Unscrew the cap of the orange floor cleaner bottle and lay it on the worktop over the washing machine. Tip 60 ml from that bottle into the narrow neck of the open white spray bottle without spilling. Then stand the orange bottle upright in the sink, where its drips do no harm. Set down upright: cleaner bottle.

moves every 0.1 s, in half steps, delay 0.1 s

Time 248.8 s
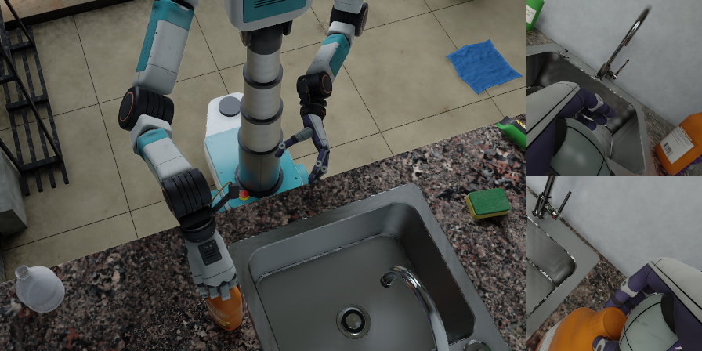C562 R486774338500600500543500410031t516524622i522569623m503571623r488563620l472568608e442760426 L527802418435526428426500567087t515504622i521402621m504401623r488400620l472402600e568806544

Rt505543478r500499500
Rt504535484i496474492m501485495
Rt504531487i495478494m500486496
Rt505531487
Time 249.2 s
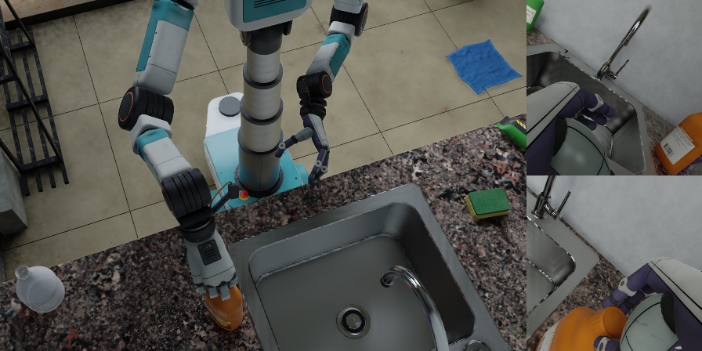C562 R486774338500600500543500410031t514524622i523568623m504571623r488562620l472564608e442760426 L527802418435526428426500567087t515504622i521402621m504401623r488400620l472402600e568806544

R502492502t506532487i497478494
R502470502500502500500
R504446507498506498500t505535485i498476493
R512438534498522498500t504539482i498474492m501486495
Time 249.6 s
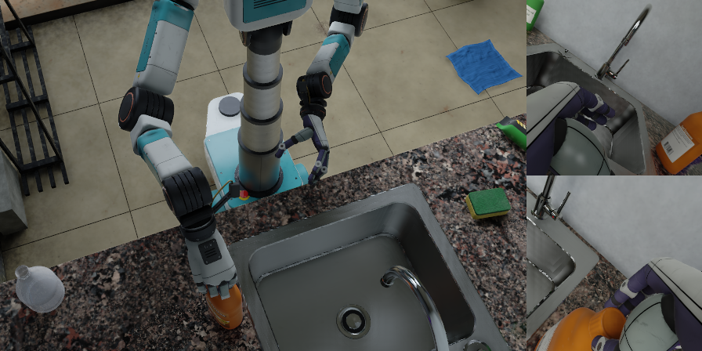C562 R486769338500600500541500409031t517523622i522568623m503570623r488562620l472564608e442758425 L527802418435526428426500567087t515504622i521402621m504401623r488400620l472402600e568806544

R520446561498540500500t504542478i498471490m502485494
R528468576500550500500t505544477i498470490m502484494
R530484577500552500500
R530494577500552500500t502543477
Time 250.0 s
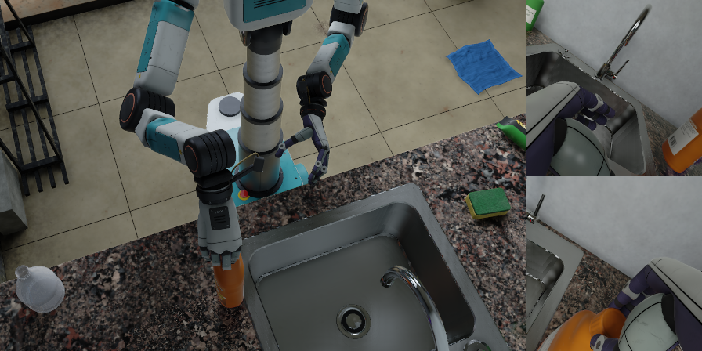C562 R492763353500600499508499400030t518524622i524568623m504570623r488562620l472564608e443763427 L527802418435526428426500567087t515504622i521402621m504401623r488400620l472402600e568806544

R528494576500550500500 L498500500
R525492566502542500500e527510500 L490502492
R525490554502534500500e477456481 L482504484
R519492547500532502500t508543478m499481493e432396464 L479506478
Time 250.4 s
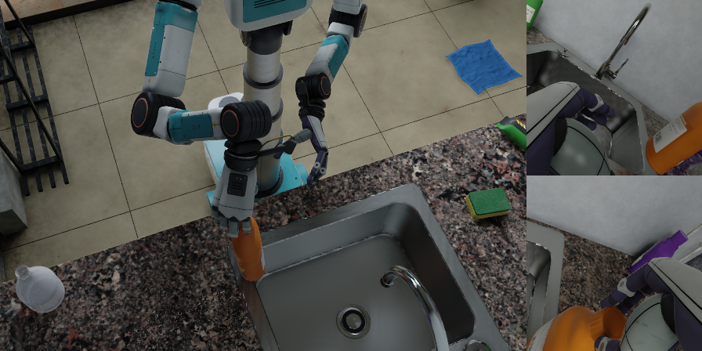C562 R498763367501600499477499403030t513525622i527567623m505572624r488562620l472563608e445763426 L525803416435526428426500567087t515504622i521402621m504401623r488400620l472402600e566807542

R511496547502534502500e430366463 L476508475
R512496553502536500500t510543477i493471489e458364469 L475510473
R517496556502538500500e486372474 L475510473
R520496561502542500500e507368478 L470510468
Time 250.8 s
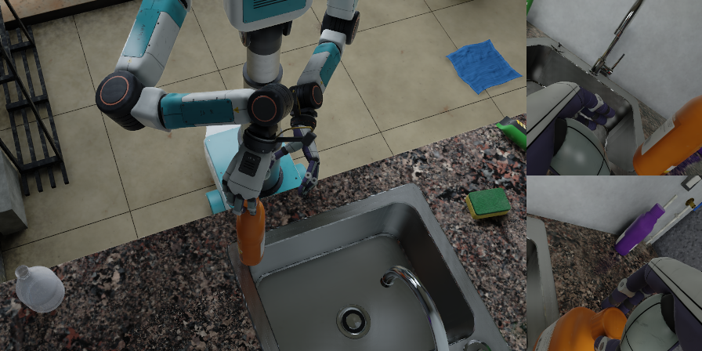C562 R502764380499600499449499414030t515524622i523567623m504571624r488561620l472563608e436736419 L519805409435526428426500567087t515504622i521402621m504401623r488400620l472402600e560808536

R521496567502548500500e530370481 L462512461e480504482
R519494565502548500500e544392488 L462514459e459498462
R520492559502542500500e548418493 L464514461e453496464
R515494548502534500500e542442497 L470512468e472496465
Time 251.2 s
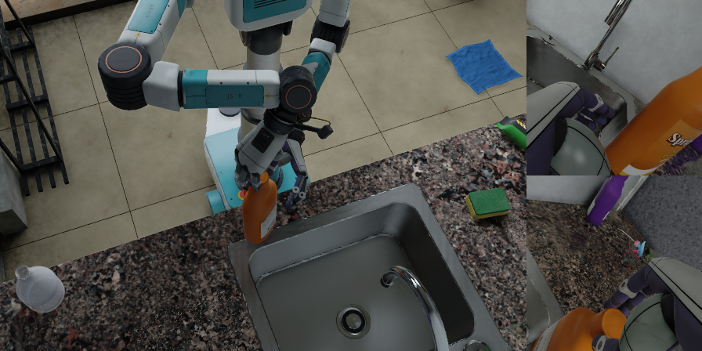C562 R506764392500600499426499433030t516524622i522567623m503570624r488561620l472563608e444713416 L512808401435526428426500567087t515504622i521402621m504401623r488400620l472402600e551808528

R512494536502526500500e533462499 L476506477e495498468
R509492521500516500500e520478499 L487504487e504498481
Re508490500 Le503500493
hold
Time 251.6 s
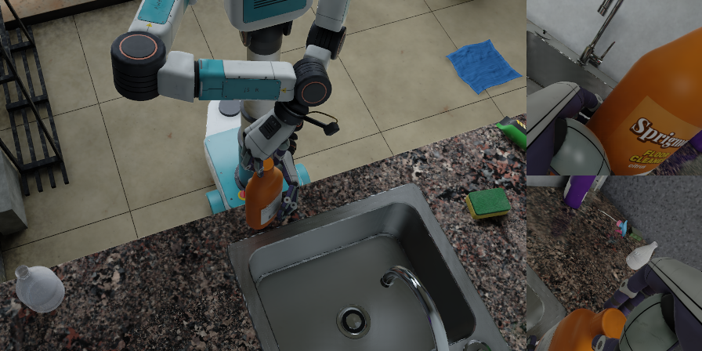C562 R508764397500600499418499443030t517524622i522567623m503570624r488561620l472563608e448708416 L508810397435526428426500567087t515504622i521402621m504401623r488400620l472402600e551807524

hold
hold
hold
L501498504
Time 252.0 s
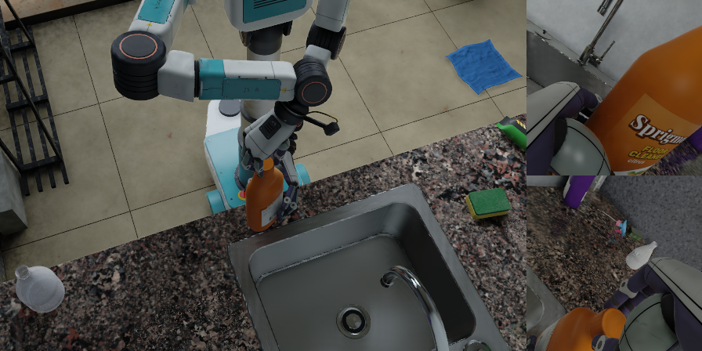C562 R508764396500600500418499443030t517524622i522567623m503570624r488561620l472563608e448708416 L508810397435526428426500567087t515504622i521402621m504401623r488400620l472402600e551807524

R501494504
hold
L500498502
hold
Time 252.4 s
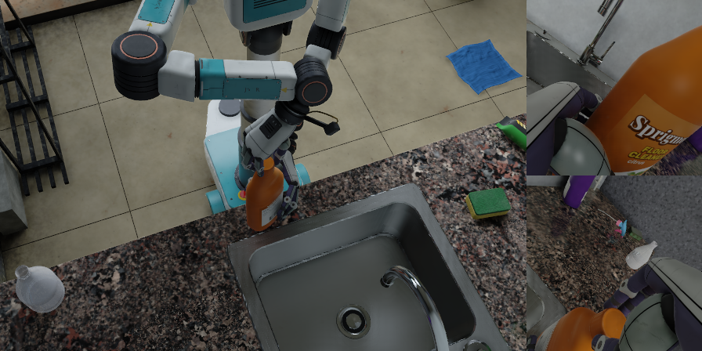C562 R508764397500600500418499442030t517524622i522567623m503570624r488561620l472563608e448708416 L509810398435526428426500567087t515504622i521402621m504401623r488400620l472402600e551807524

R500492502
hold
L500498502
Rt505543477m502482492
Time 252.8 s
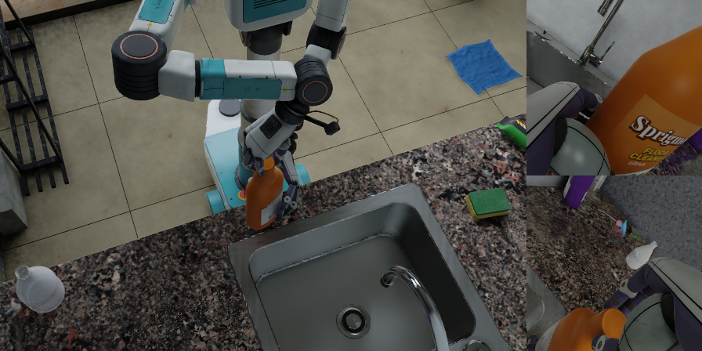C562 R508764397500600500418499442030t517524622i522567623m503570624r488561620l472563608e448708416 L509810398435526428426500567087t515504622i521402621m504401623r488400620l472402600e551807524

hold
L500500500
L502502498500498500500
L503502497500496500500e495498497
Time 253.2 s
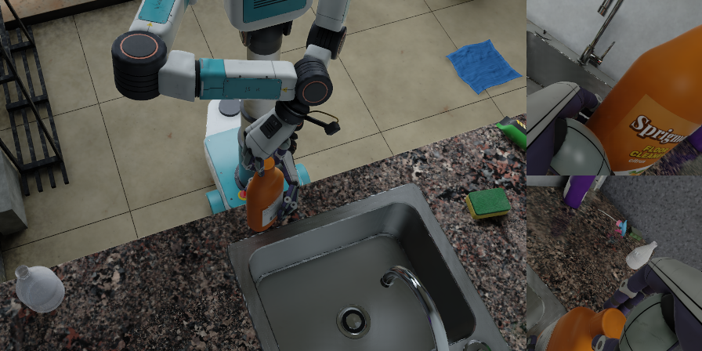C562 R508764397500600500418499442030t517524622i523567623m505570624r488561620l472563608e448708416 L509810397436526428425500566087t515504622i521402621m504401623r488400620l472402600e550807524

L502502500500496500500e499498496
hold
hold
hold
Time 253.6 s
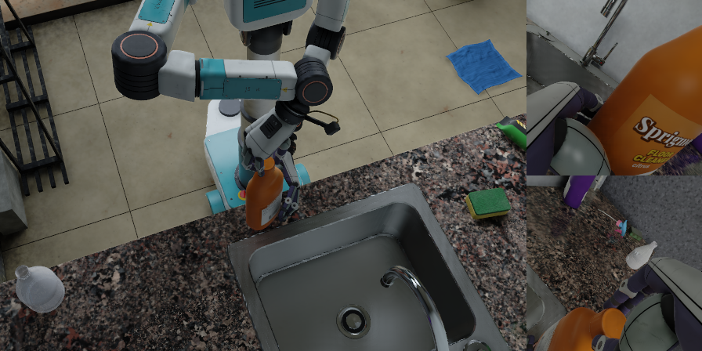C562 R508764397500600500418499442030t516524622i523567623m505570624r488561620l472563608e448708416 L509810397437526427424500565087t515504622i521402621m504401623r488400620l472402600e550807524

Lt500499500i500508502l500497498
Lt500496500i500517502m500503499r500504500l500499500
Lt500495500i500516502m500504500r500505500
Lt500495500m500504500
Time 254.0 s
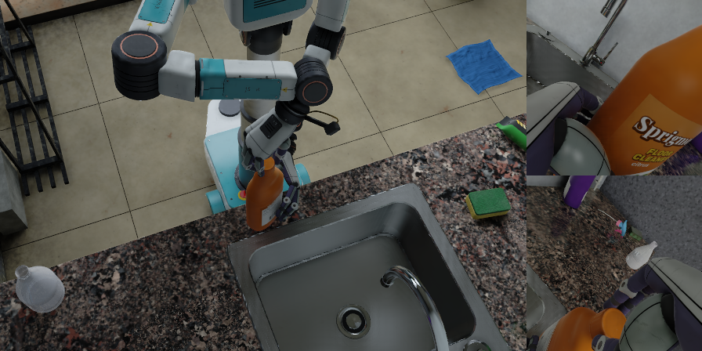C562 R508764397500600500418499442030t516524622i523567623m505570624r488561620l472563608e448708416 L509810397437526427424500565074t515500622i521417623m504404623r488404620l472401600e550807524

Lt500495500i500507500m500505500r500504500l500502501
Lt500496500i500506500m500505500r500504500l500503502
Lt500496500i500501500m500505500r500504500
Lt500496500m500505500r500504500
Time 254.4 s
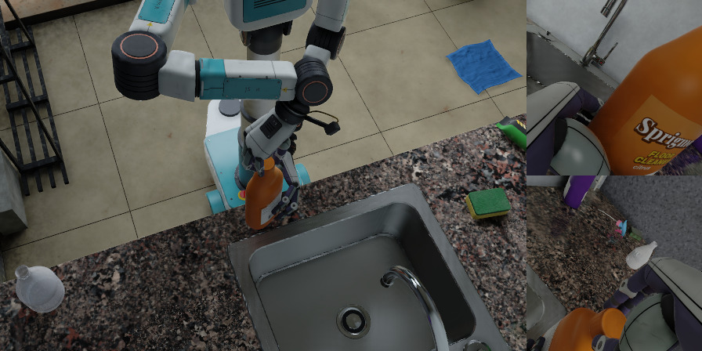C562 R508764397500600500418499442030t516524622i523567623m505570623r488561620l472563608e448708416 L509810397437526427424500565066t515496622i521422623m504409623r488408620l472404601e550807524

Lt500502500m500505500r500504500l500503501
Lm500505500r500504500l501504502
Lt500503500m500505500r500504500l500503501
Lm500505500r500504500l500501500
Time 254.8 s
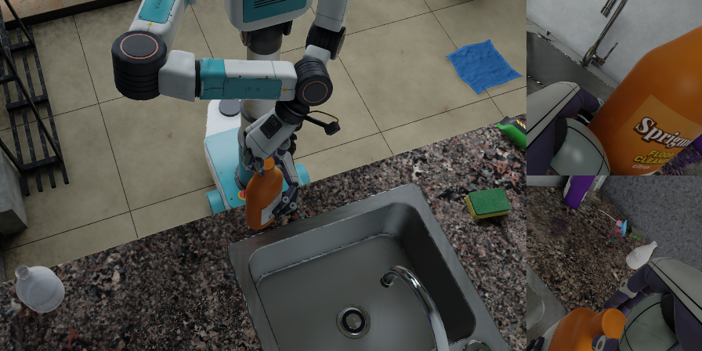C562 R508764397500600500418499442030t516524622i523567623m505570623r488561620l472563608e448708416 L509810397437526427424500565065t515497622i521420623m504414623r488413620l472407603e550807524

Lm500505500r500504500l500502501
Lm500505500r500505500l500504501
Lm500505500r500505500
Lm500505500r500505500l500503501
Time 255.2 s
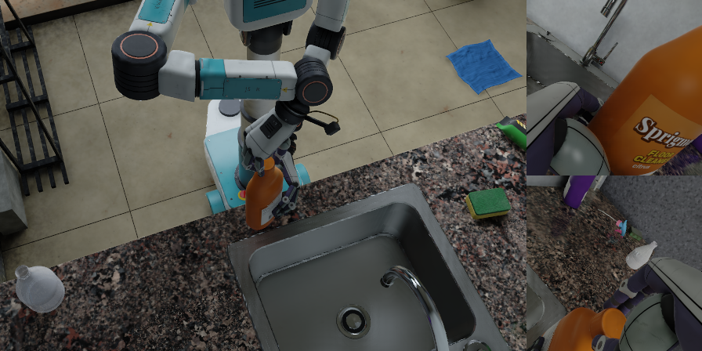C562 R508764397500600500418499442030t516524622i523567623m505570623r488561620l472563608e448708416 L509810397437526427424500565062t515497622i521420623m504420623r488418620l472411604e550807524

Lm500505500r500505500l500499500
Lm500505500r500505500l500498499
Lt500497500i500502500m500501500r500506500l500501500
Lt501477499i499512499m500505498r500505500l500504501
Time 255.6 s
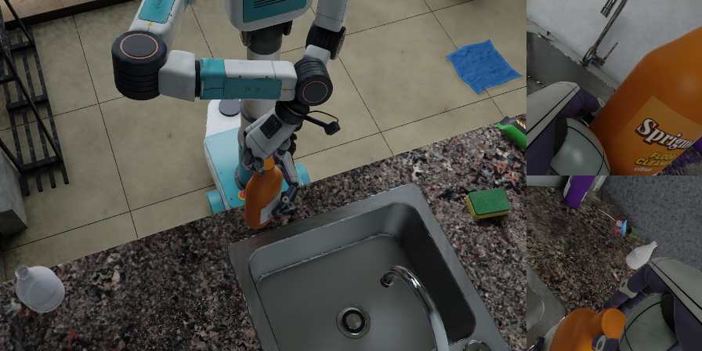C562 R508764397500600500418499442030t516524622i523567623m505570623r488561620l472563608e448708416 L509810397437526427424500565061t515498622i521420623m504424623r488424620l472410604e550807524

Lt502459493i499522497m500510497l501508503
Lt504452487i499525495m500515495r500508498l501509503
Lm500516495r500510498l501511503
Lt504452484i500530493m501522494l500511502
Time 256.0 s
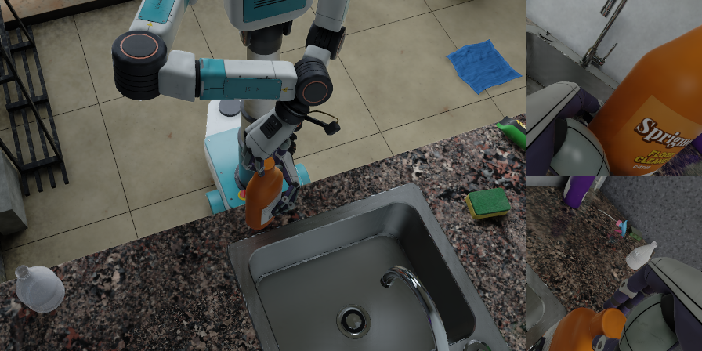C562 R508764397500600500418499442030t516524622i523567623m505570623r488561620l472563608e448708416 L509810397437526427424500565054t515492623i521423623m504423623r487424620l473420607e550807524

Lt504452483r501509498l500511501
R500494502500494500500e497488503
R500494502500484500500e491476506 L500498500500504502500t503451482m500521494r501509498l500501500
R501494504500472500500e488460511 L500496500500506502500l500502500
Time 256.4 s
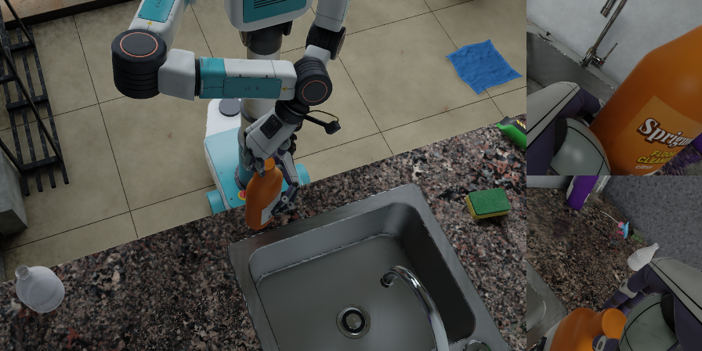C562 R508764397500600500423499436030t518524622i523567623m505570623r488561620l472563608e448706417 L509810397436526428425500566054t517493624i522424623m504424623r488425619l473427608e551807523

R501492504500460500500e479452515 L502496500500508500500
R501492504500448500500e470452519 L500498500500512500500
R501494504500438500500t500543478e457468520 L500498500500514500500
R501494506502434500500 L500498498500516500500
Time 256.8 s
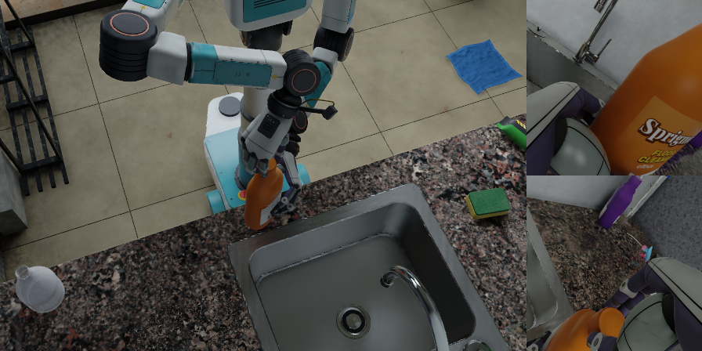C562 R508764397499600499449499414029t523524622i522568623m504568623r488561620l472563608e442697420 L509810397431526432430500571053t517492624i522424623m504424623r488425619l473428608e558807521

R501494506502432500500t496543478m501485494 L500498498500516500500
R501494504500430498500 L502498498500516500500t500451482l501502500
R501494504500430498500 L502498500502516500500
R499494506500432500500 L500498500502516502500
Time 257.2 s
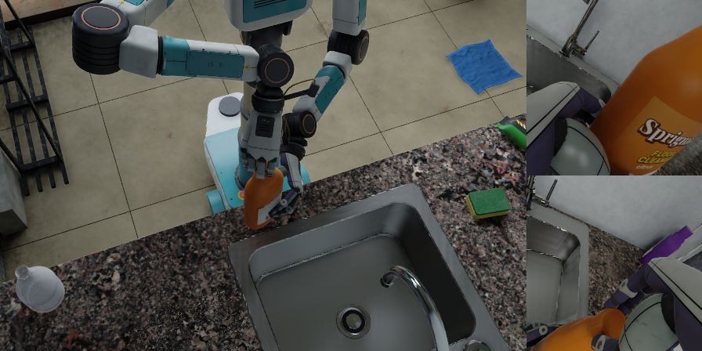C562 R509764398499600500505500400030t514525622i523567623m505571623r488562620l472563608e428700425 L509810397423526442440501580054t516493624i522424623m504424623r488425619l473427608e568805516

R499494506500432500500m500481492r500496498 L500498500502516502500
R499494504500432498500 L502498500500514500500
R499494504500432498500e446518531 L502498498500514500500
R499494504502432500500t507542478m501480492r501494498 L500498498502516500500
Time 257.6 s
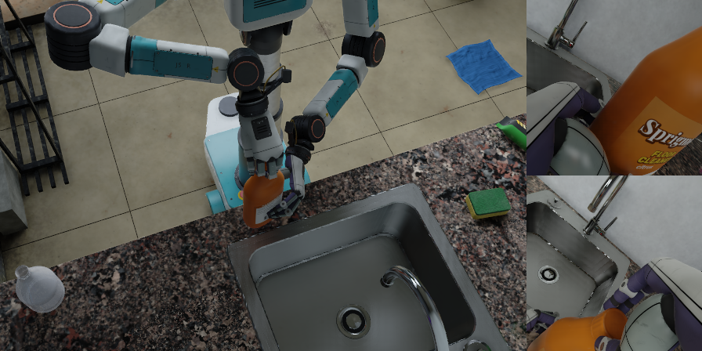C562 R508764398500600499553500415030t513525622i523567623m505571623r487561619l472563608e415705431 L508810396417526451449500586054t516493624i522424623m504424623r488425619l473427608e577802511

R498492502500432500500 L502498500500516500500
R499494504500432500500 L502498500500514500500
R497494505500432498500e483506514 L500498500502514500500
R497492503500432498500 L500498498502514500500
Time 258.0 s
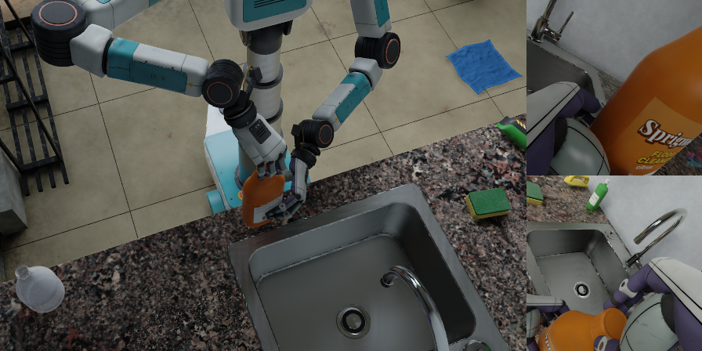C562 R508764399500600500588500452030t514524622i523567623m506571623r488560619l472563608e409707435 L508810396412526460459500591054t516493624i522424623m504424623r488425619l473427608e586797506

R498492502500432500500 L500498498500514500500
R499494504500432500500 L500498500500516500500
R499494504500430498500 L500498500500516500500
R498494502500430498500t507543478i497470489r500496499 L500498498500514500500
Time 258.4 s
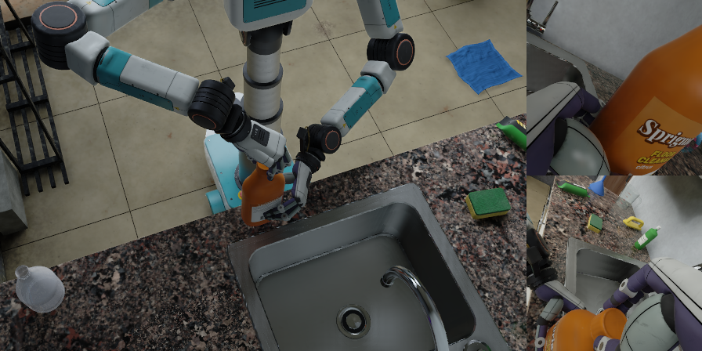C562 R508764399500600500600500494030t514524622i523567623m506571623r488560619l472563608e410710433 L508810396408526469468501595054t516493624i522424623m504424623r488425619l473427608e592791500

R498494502500430498500e533510474 L500498498502514500500
R498494502500432498500 L498498500502516500500
R499494504500432500500t507543478m499481493r500499500 L500498500500516500500
R499494504500430500500e549500470 L500498500500514500500
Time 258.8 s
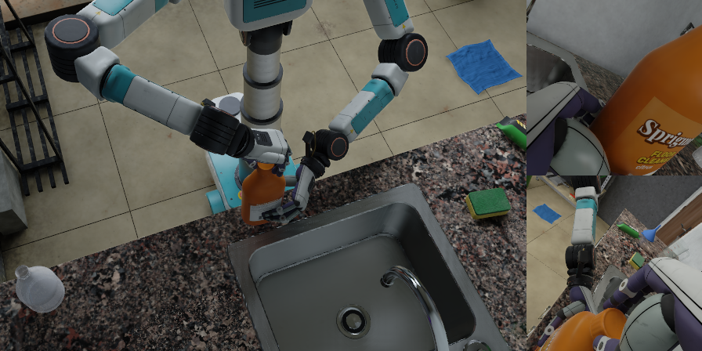C562 R507764399500600500590500544030t515524622i523567623m506571623r487559619l472563608e418713427 L508810396406526480479500598054t516493624i522424623m504424623r488425619l473427608e597784493

R498494502500430498500r501501500e553492472 L500498498500514500500t500451482r500507499
R498494500500432500500 L498498498500516500500
R498494500500432500500 L500498498502516500500
R498494502500432500500m501481492r500497499e558496476 L500498498502514500500
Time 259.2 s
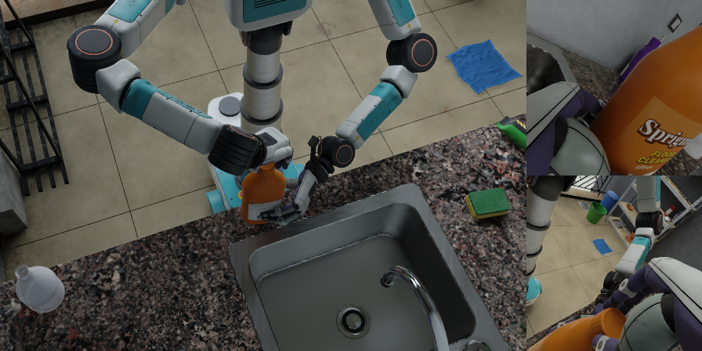C562 R507764398501600500557499582030t516524622i523567623m504571623r488561619l472563608e430713421 L508810396404525490490500600054t516493624i522424623m504424623r488424619l473427608e600777486

R497494503500430500500 L498498500500514500500
R498492502500430500500 L498496500500514500500
R498492500500432502500e556494485 L500498498500514498500
R498490500498440502500r500499500e547490489 L500498498500512498500
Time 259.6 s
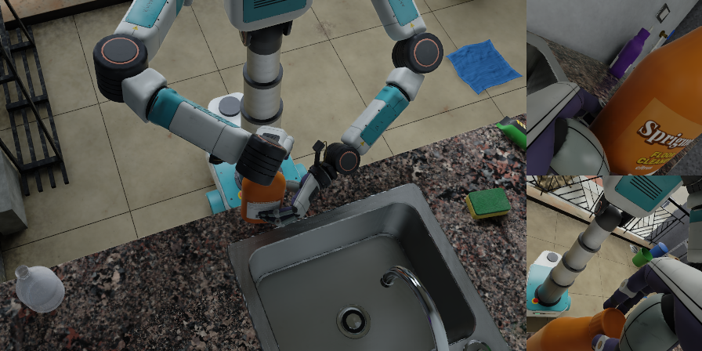C562 R507762398501600501503499600030t517524622i523567623m505570623r488559619l472563608e442712417 L508811396403526501501500600054t514492624i522424623m504424624r487424619l473427608e600771480

R498496500498452502500e539494491 L498492498500510500500
R498498500500472502500 L498492500500508500500
Rr500501500
R498500502498498500500 L500494502500500500500
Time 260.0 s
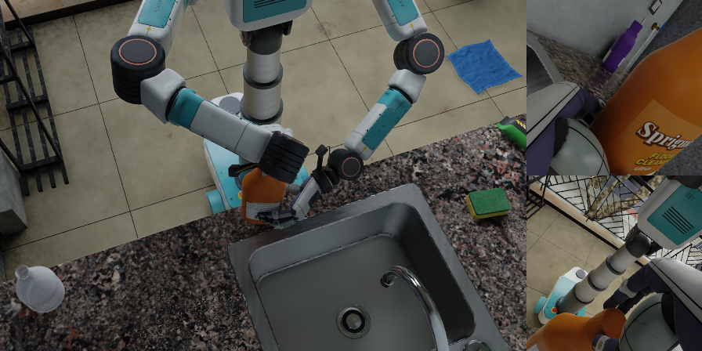C562 R506762398500600501486499599030t517524622i523567623m505570623r488560619l472563608e447711416 L508811396404526506506500600054t514492624i522424623m504423624r487424620l473427608e600768477

L500494502
R498498502r500498499
Rr500497499
R498484500
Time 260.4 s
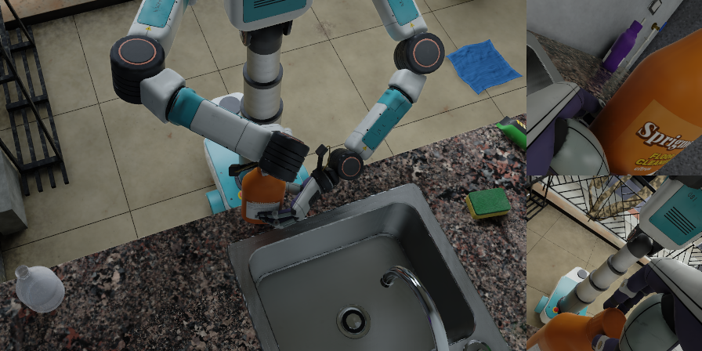C562 R506762398500600500485500599030t517524622i523567623m505570623r487559619l472563608e447711416 L508811396404526505506500600054t514492624i522424623m504423624r487424620l473427608e600768478

R498462502
R485454495494514501500
R463464484486534503500
R445482474481548504500e433482521
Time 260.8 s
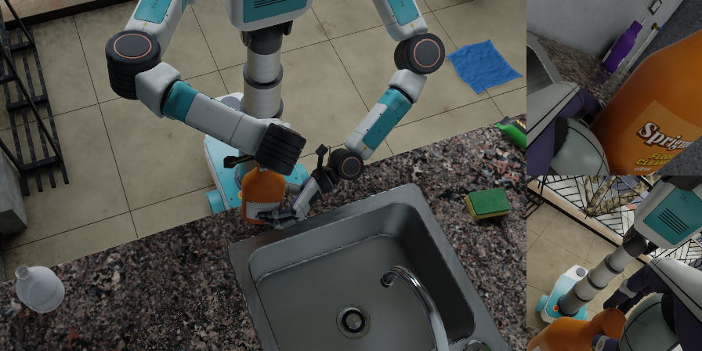C562 R501754395499600493502507600030t517524622i523567623m505570623r487559619l472563608e442708418 L508811396404526505506500600054t514492624i522424623m504423624r487424620l473426608e600768478

R435498468477556505500e428486525
R435508466475560506500e423496530 Lt503452482i498529493
R434514464477562505500e427504531
R430518463480562501500e426510535
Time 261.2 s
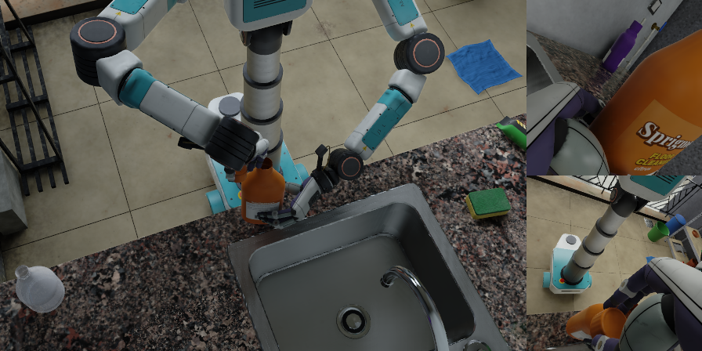C562 R486757386488597479544524586030t517524622i523567623m505570623r487559619l472563608e426706424 L508811396404526505506500600054t514492624i520424623m503423624r487424620l472427608e600768478

R428520463481562498500e427512539
R428524463483562496500e430514543
R428526463484562493500e438516541
R428534461486564491500
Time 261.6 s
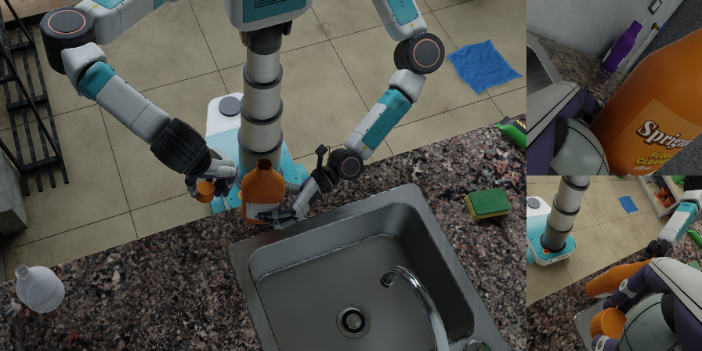C562 R470762377480595475579530553030t517524622i523567623m505570623r487559619l472563608e411709432 L508811396404526505506500600054t514492624i519424623m503423624r487424620l472427608e600768478

R427540459490564490500
R425548460493562487500
R425552460494562485500
R427556459496562482500
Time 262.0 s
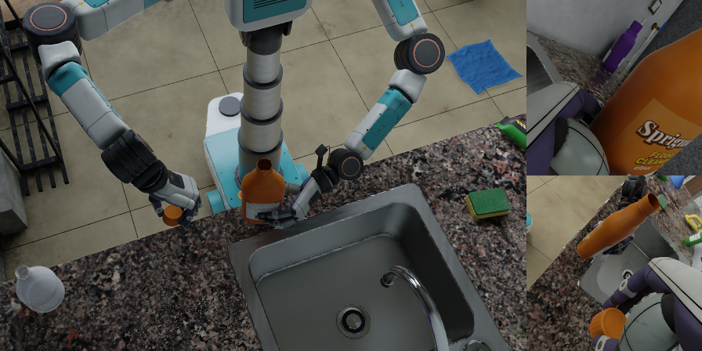C562 R454773368479596481597523508030t517524622i523567623m505570623r487559619l472563608e401716440 L508811396404526505506500600054t514492624i519424623m503423624r487424620l472427608e600768478

R429560459499562480500
R429568461505560478500
R432572462509556477500e495520503
R436576463509552477500e505520493
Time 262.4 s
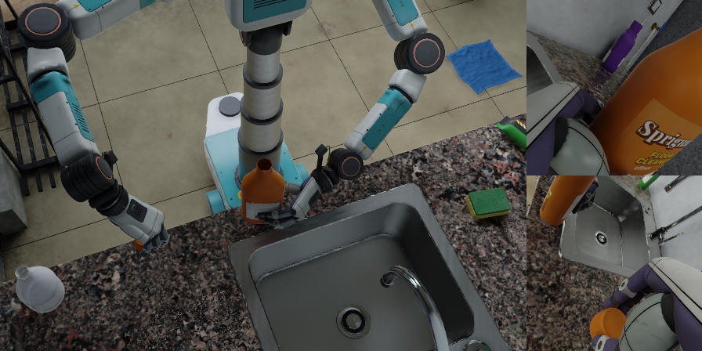C562 R439789359489599493594508465030t517524622i523567623m505570623r487559619l472563608e398721444 L508811396404526505506500600054t514492624i519424623m503423624r487424620l472427608e600768478

R441578466510550479500e510526490
R451586474509540484500e515534486
R470594484504528489500e519536483 Lt504452482r501508499l500503500
R486598493501516494500e524540478
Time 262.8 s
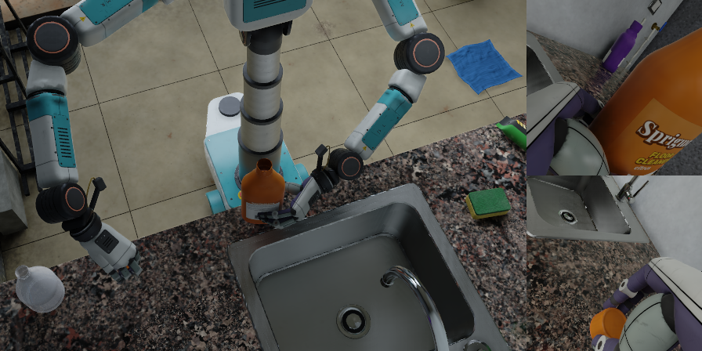C562 R431806355499600500582501443030t517524622i523567623m505570623r487559619l472563608e401728441 L508811396404526505506500600054t514492624i519424623m503423624r487424620l472427608e600768478

R496596499e526552480
R500584502e524558486 Ll501504500
R501570504500500500500
R501550504
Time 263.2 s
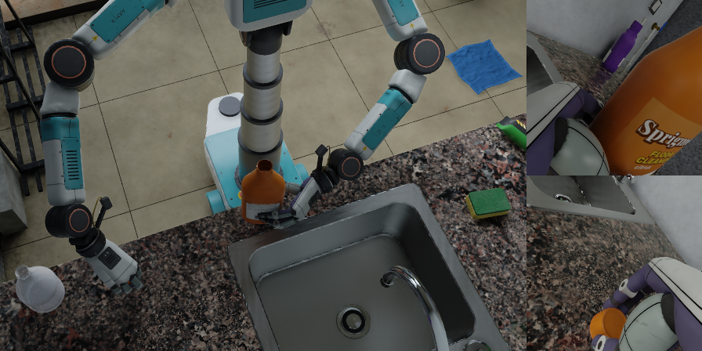C562 R430825354501600501580500441030t517524622i523567623m505570623r487559619l472563608e406739437 L508811396404526505506500600054t515492624i519424623m503424624r487424620l471427608e600768478

R501534504
R500516502 Lr501508499l501505500
R500506502
R500498502
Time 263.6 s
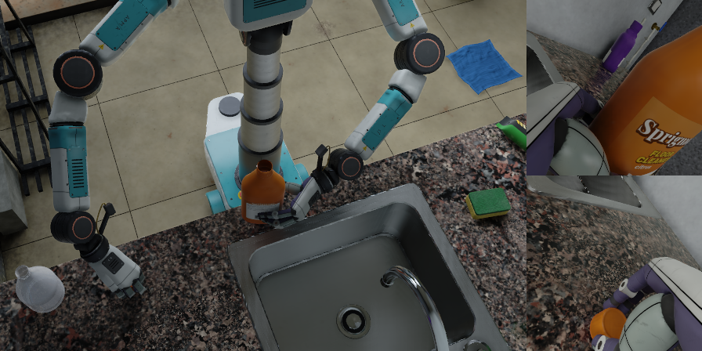C562 R430830355501600500580500441030t517524622i523567623m505570623r487559619l472563608e409742437 L508811396404526505506500600053t515492624i519424623m503424624r487425620l471428608e600768478

hold
hold
Re497514505
Lt501452481r501508499l502504500
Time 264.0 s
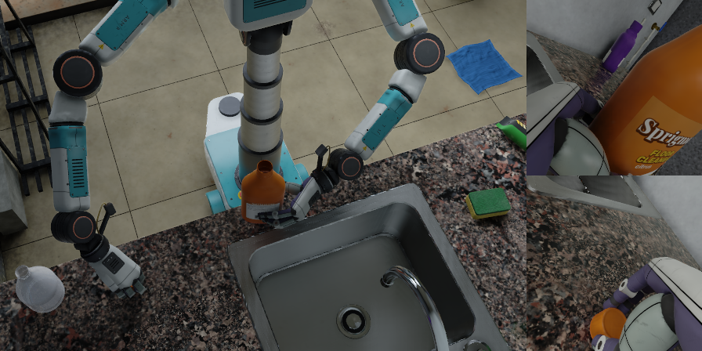C562 R430830355501600500581500441030t517524622i523567623m505570623r487559619l472563608e408743437 L508811396404526505506500600053t515492624i519424623m503424624r487425620l471428608e600768478

Re496522509
Re496526511
Re498526511
hold
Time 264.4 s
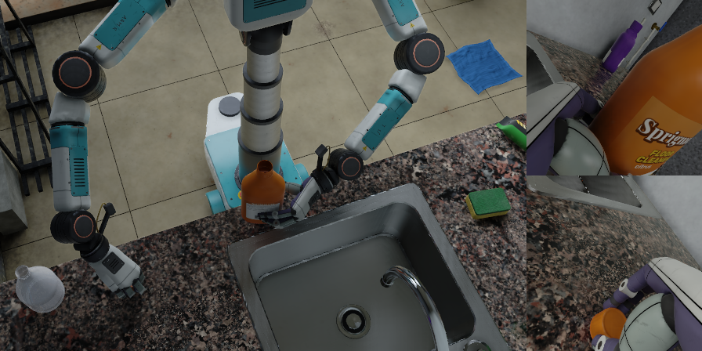C562 R430830355501600500580500441030t517524622i523567623m505570623r487559619l472563608e408748440 L508811396404526505506500600053t515492624i519424623m503423624r487424620l472428608e600768478

Re500520508
Re502528510
Rr501498499e502526510
Re504524509
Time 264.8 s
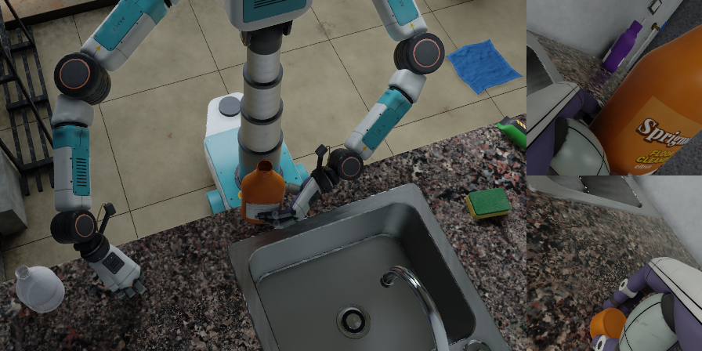C562 R430830355501600500580500441030t517524622i523567623m505570623r487559619l472563608e408753442 L508811396404526505506500600053t515492624i519424623m503423624r487424620l472428608e600768478

Re506526509
Re506526509
Rt505543478r501497499e508526506
Re512528506
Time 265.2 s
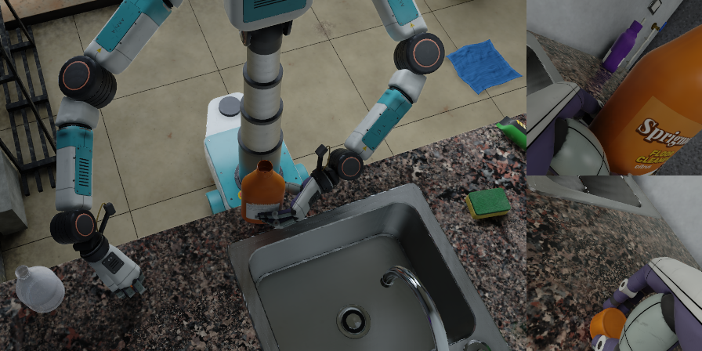C562 R430830355501600500580500441030t517524622i523567623m505570623r488558618l472563608e409758443 L508811396404526505506500600053t515492624i519424623m503423624r487424620l472428608e600768478

Re513528505
Re515528505
hold
Re507514503 Lt500452481l502504500
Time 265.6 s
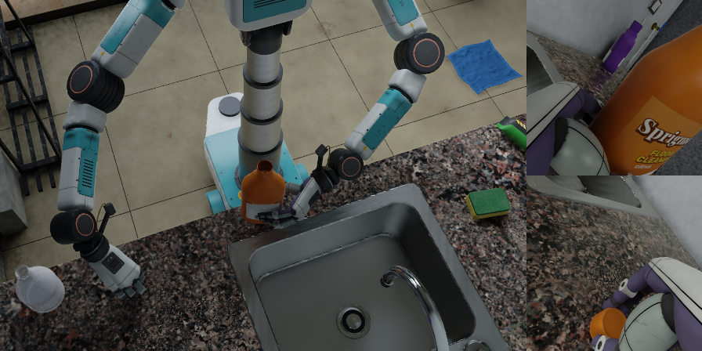C562 R430830355501600500580500441030t517524622i523567623m505570623r489558618l472563608e412763445 L508811396404526505506500600053t515492624i519424623m503423624r487424620l472428608e600768478

hold
hold
hold
hold
